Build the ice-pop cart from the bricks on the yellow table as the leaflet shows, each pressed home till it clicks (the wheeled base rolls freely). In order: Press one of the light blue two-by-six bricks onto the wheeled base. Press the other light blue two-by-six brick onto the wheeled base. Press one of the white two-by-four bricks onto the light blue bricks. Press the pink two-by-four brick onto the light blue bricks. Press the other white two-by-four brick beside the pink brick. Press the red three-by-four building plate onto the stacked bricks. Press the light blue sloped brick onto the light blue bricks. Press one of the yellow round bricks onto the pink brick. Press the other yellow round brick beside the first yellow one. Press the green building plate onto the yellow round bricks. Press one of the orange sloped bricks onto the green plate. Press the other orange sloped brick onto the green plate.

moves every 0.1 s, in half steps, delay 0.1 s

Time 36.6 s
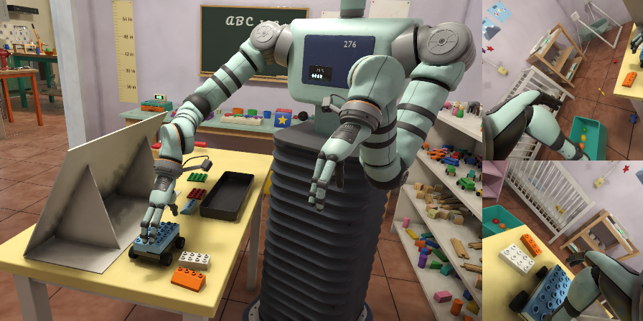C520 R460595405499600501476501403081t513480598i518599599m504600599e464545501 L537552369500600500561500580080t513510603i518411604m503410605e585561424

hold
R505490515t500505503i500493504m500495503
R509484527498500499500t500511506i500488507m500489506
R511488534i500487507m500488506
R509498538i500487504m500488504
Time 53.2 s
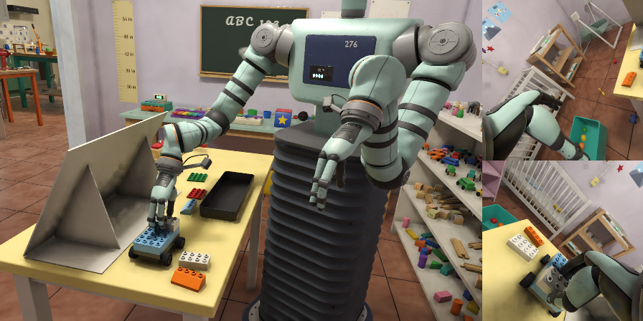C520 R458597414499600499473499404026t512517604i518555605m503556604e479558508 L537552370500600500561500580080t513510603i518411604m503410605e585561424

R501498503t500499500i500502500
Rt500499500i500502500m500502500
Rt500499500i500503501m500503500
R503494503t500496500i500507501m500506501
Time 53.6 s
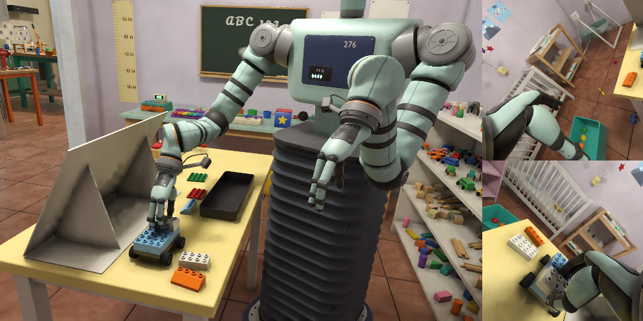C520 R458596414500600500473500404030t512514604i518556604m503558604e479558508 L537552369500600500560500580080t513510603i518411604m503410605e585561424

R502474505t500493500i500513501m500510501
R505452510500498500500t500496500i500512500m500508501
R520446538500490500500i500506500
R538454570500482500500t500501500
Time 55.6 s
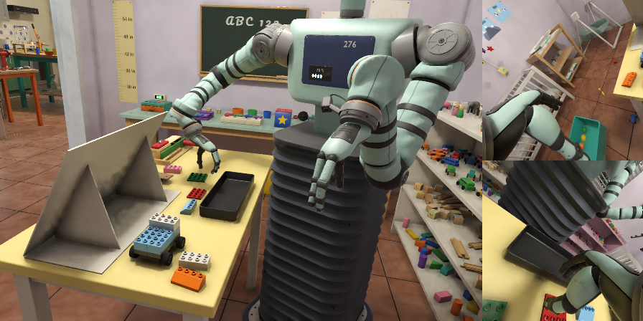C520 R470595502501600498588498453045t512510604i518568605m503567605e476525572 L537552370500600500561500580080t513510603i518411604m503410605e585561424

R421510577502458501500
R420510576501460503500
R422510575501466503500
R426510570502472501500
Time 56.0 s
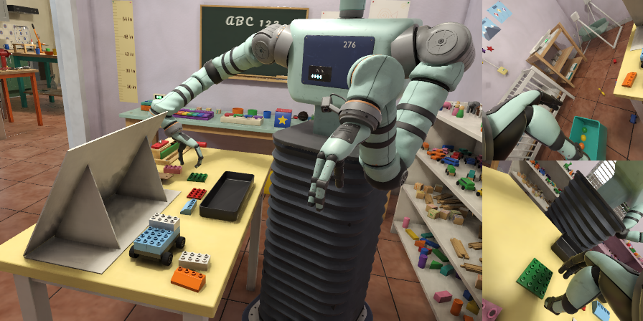C520 R452598518501600498598498481045t512510604i518568605m503567605e470521569 L536552370500600500561500580080t513510603i518411604m503410605e585561424

R436508561502478501500
R448504553501484503500
R461502541501490503500
R472502528501494503500
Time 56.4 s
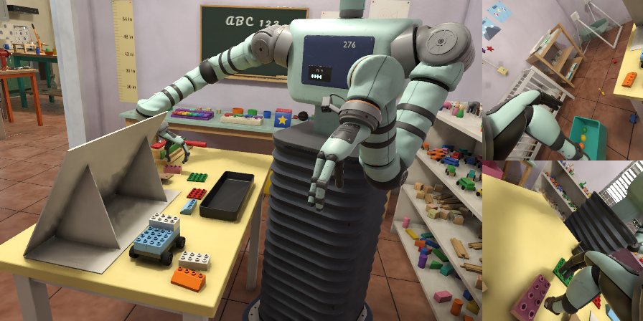C520 R440599530502600498600498494045t512510604i518568605m503567605e467521565 L536552370500600500561500580080t513510603i518411604m503410605e585561424

R485500516
hold
hold
hold
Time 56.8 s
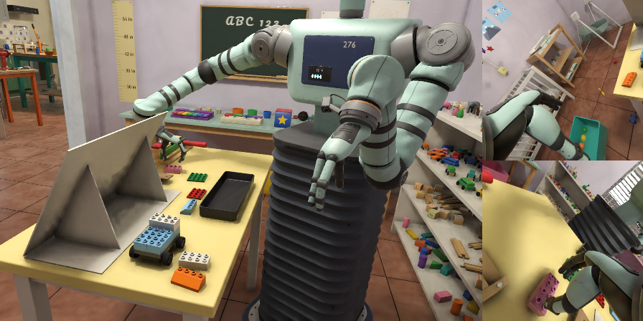C520 R438600532501600498600499495045t512510604i518568605m503567605e467522565 L536552370500600500561500580080t513510603i518411604m503410605e585561424

R500504500502500501500t500495500i500505500m500506500
R498514499t500489500i500511500m500511500
R501520498503500503500t501484500i500516500m500516500
R503524499i500511500m500513499
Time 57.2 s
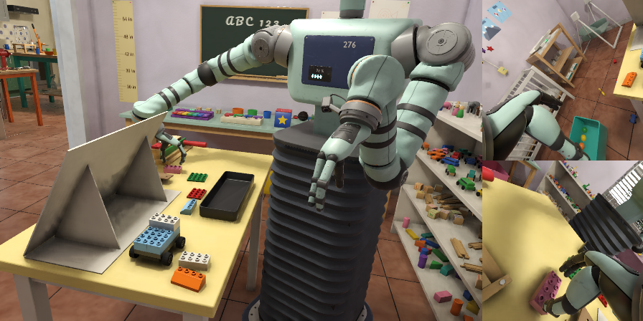C520 R437603531500600500600500495063t512502604i518578606m503577606e467524563 L536552370500600500561500580080t513510603i518411604m503410605e585561424

R503526499i500508500m500508500
R502522501500500500500t500497500
R502514501m500501500
R502508501
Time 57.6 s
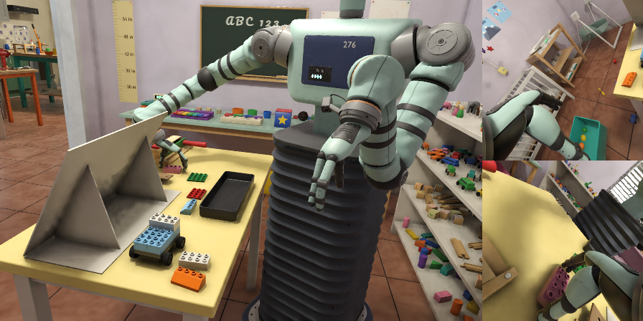C520 R437609531500600500600500495079t513493604i518586605m503585605e467528561 L536552370500600500561500580080t513510603i518411604m503410605e585561424

hold
hold
hold
Rt500505500i500497500m500495500
hold
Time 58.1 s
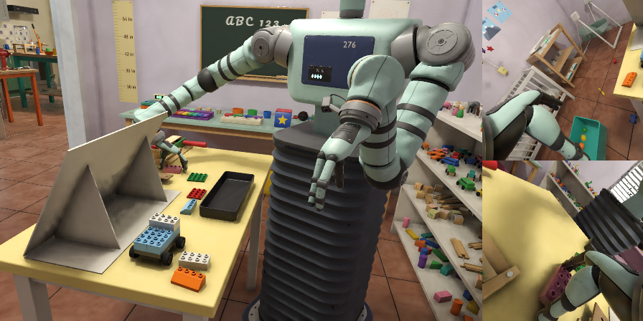C520 R437609531500600500600500495078t513494605i518585606m503584605e467529561 L537552370500600500561500580080t513510603i518411604m503410605e585561424

Rt500505500i500497500m500495500
Rt500504500i500497500m500495500
Rt500505500i500496500m500495500
Rm500495500
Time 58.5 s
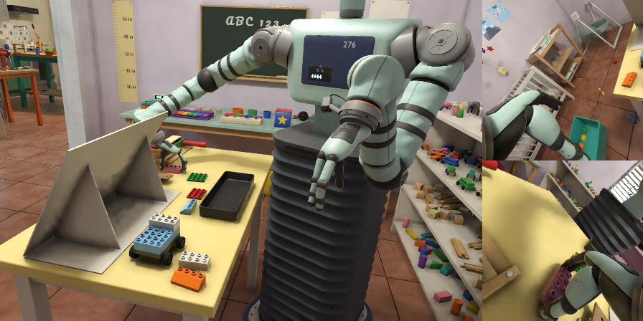C520 R437609531500600500600500495066t513501605i518580606m503578605e467529561 L536552370500600500561500580080t513510603i518411604m503410605e585561424

Rt500504500i500497500m500495500
Rt500499500i500497500m500499500
Rt500499500i500497500
Ri500497500m500501500
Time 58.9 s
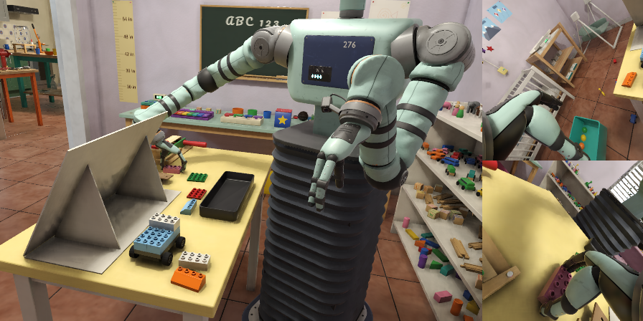C520 R437609531500600500600500495062t513501605i518576606m503576605e467529561 L536552370500600500561500580080t513510603i518411604m503410605e585561424

Ri500497500
Ri500496500
Rt500507500i500498500m500498500
Rt500519500i499491500m500493500
Rt501530497i499484499m500490499
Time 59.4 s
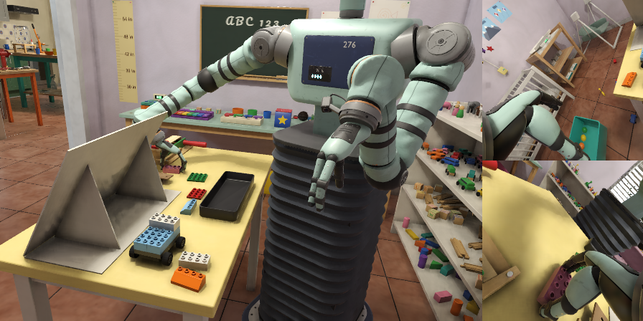C520 R437609531500600500600500495060t513503604i518575606m503575605e467529561 L536552370500600500561500580080t513510603i518411604m503410605e585561424

Rt502530497i499481499m500490499
Rt502530496i500480498m500488498
hold
R503484499
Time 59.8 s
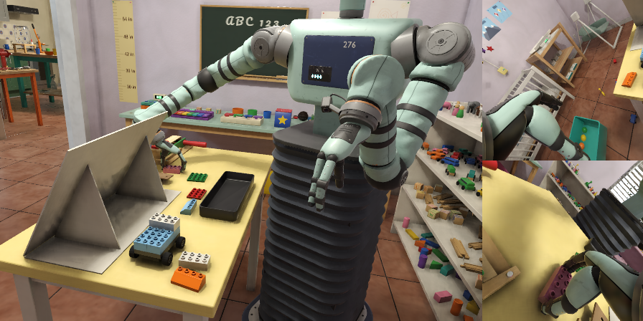C520 R437609531500600500600500495058t513504605i518574605m503574605e467529561 L536552370500600500561500580080t513510603i518411604m503410605e585561424

R503458499500502500500
R510432495500510500500
R524412488500522500500
R546422470500534500500
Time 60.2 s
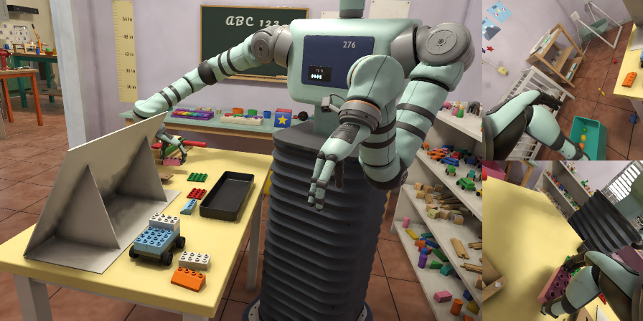C520 R439596530499600500599501487058t513504605i518574605m503574605e467518567 L536552370500600500561500580080t513510603i518411604m503410605e585561424

R572452450501544498500
R584480438499552497500e538498536
R581500432499556497500e542518531
R572504429499560497500
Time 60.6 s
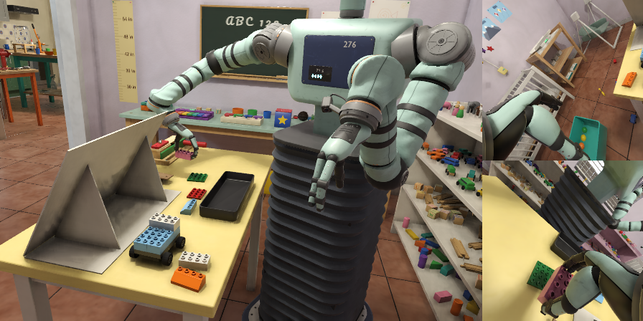C520 R456591517500600502587501452058t513504605i518574605m503574605e474514575 L537552370500600500560500580080t513510603i518411604m503410605e585561424

R558496420498564499500
R541484415498566499500
R526472414498566499500
R513466415498566499500
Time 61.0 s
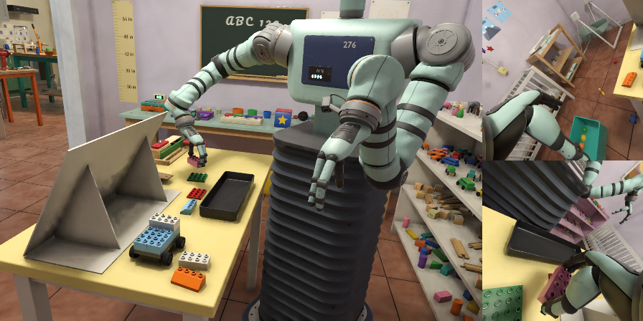C520 R465589499501600502554502416058t513504605i518574605m503574605e477517577 L537552370500600500561500580080t513510603i518411604m503410605e585561424

R504462416498568499500e490510488
R497458418498568499500e489520483
R494456421497568501500e490534475
R493456422499568502500e490552464
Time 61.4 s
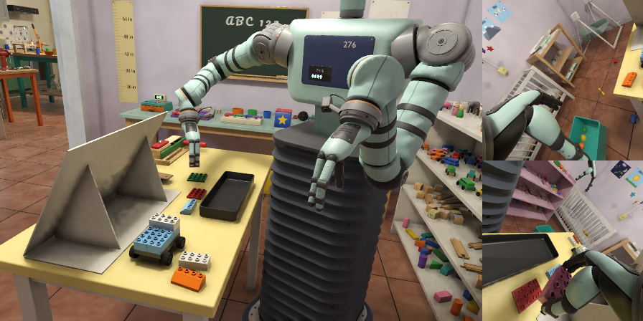C520 R464580481502600502506502400058t513504605i518574605m503574605e474521573 L536552370500600500561500580080t513510603i518411604m503410605e585561424

R491458422500568500500e489570449
R489458421497568501500e486576430
R488460418499570502500e478576410
R489464417499570502500e474574388
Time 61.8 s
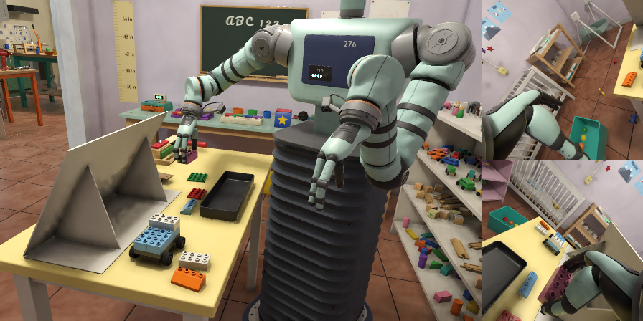C520 R462572464503600502455503411058t513504605i518574605m503574605e471536557 L537552370500600500560500580080t513510603i518411604m503410605e585561424

R490466415499568502500e479568370
R490472413499568502500e489564355
R491474411501566503500e504556343
R491480407502564501500
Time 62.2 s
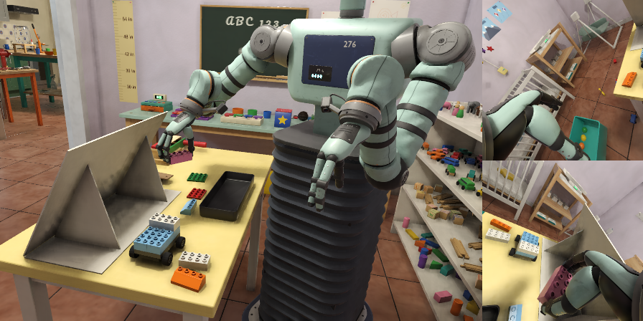C520 R459567445504600500417503444058t513504605i518574605m503574605e468550527 L536552370500600500560500580080t513510603i518411604m503410605e585561424

R491486400502564501500
R493496399501562503500
R494506397501560503500
R495524400501556503500
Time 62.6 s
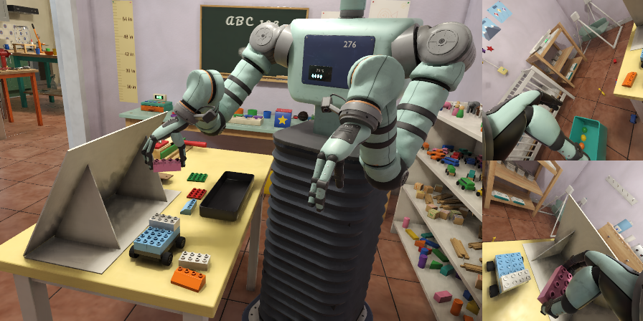C520 R456567422504600500401504489058t513504605i518574605m503574605e480555492 L537552369500600500560500580080t513510603i518411604m503410605e585561424

R496546409501548503500
R498562433499540504500e504464433
R499570459499532504500e498472461
R498564482497520501500
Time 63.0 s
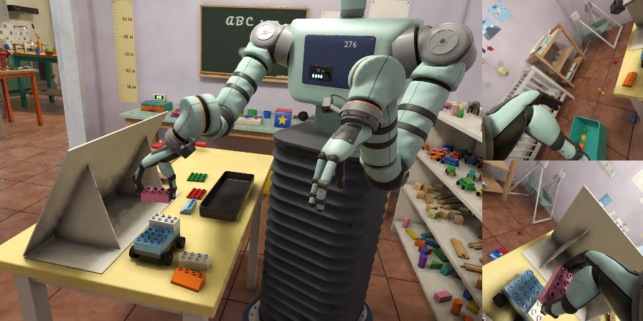C520 R455580407502600500402502521058t513504605i518574605m503574605e483548476 L537552369500600500560500580080t513510603i518411604m503410605e585561424

R500550494498508499500
R502532501498502499500
R501512503
hold
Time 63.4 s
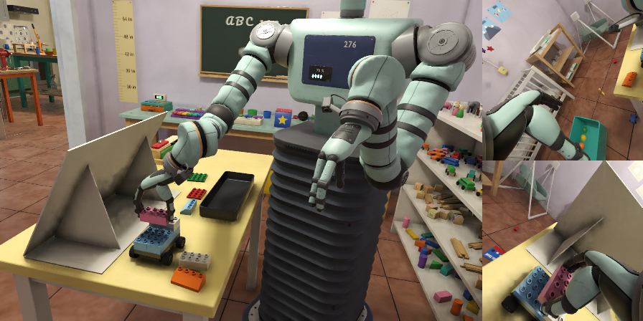C520 R455588406503600499403503525058t513504605i518574605m503574605e483548475 L537552369500600500561500580080t513510603i518411604m503410605e585561424

hold
R503496503501500503500
R503498503
R503510503501500503500
R501520503
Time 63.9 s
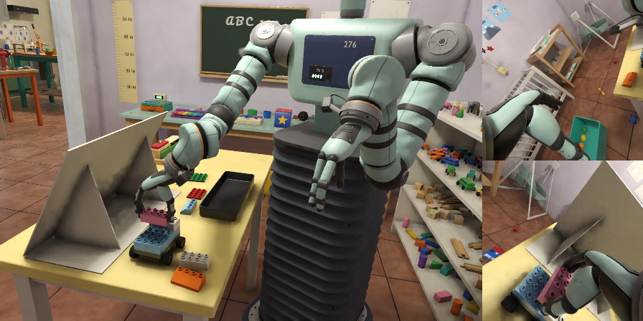C520 R456589406502600499403502525058t513504605i518574605m503574605e484548475 L537552369500600500561500580080t513510603i518411604m503410605e585561424

R501520503
R501518503
R501514503
R501508503
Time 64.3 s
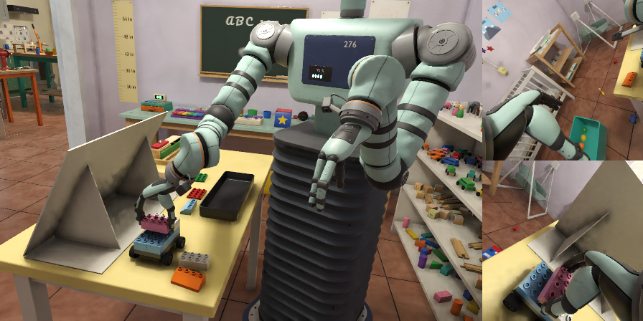C520 R456594406501600500403501525058t513504605i518574605m503574605e484548476 L537552369500600500561500580080t513510603i518411604m503410605e585561424

R501504503
hold
hold
hold
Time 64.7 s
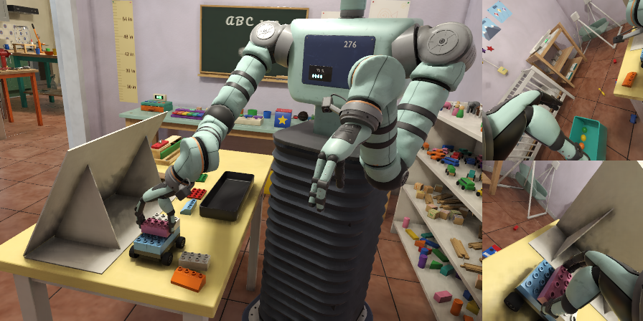C520 R456595406501600500403501525058t513504605i518574605m503574605e484548476 L537552369500600500561500580080t513510603i518411604m503410605e585561424

R503496503
R502496505
hold
R501498503
R502500501
